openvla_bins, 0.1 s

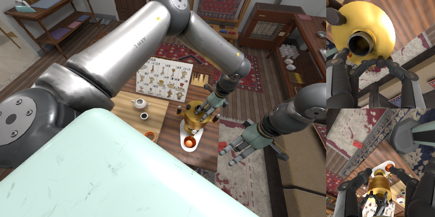R 325 147 534, 0 53 85, -82 48 -30, 40, tips 0 -30 145, 23 103 129, 0 28 147, -23 102 129. L 262 11 710, 0 53 85, 88 -41 25, 18, tips 0 19 145, 23 -78 145, 0 -17 146, -23 -79 145. Base. Head 35 58. Camera 873, 0 -53 -85

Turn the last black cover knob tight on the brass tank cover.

128 128 128 128 128 128 83 128 128 128 128 128 128 128 128 128 128 128 128 128 128 128 128 128 129 8 128 128 128 128 128 128 128 128 128 128 129 128 128 128 128 128 128
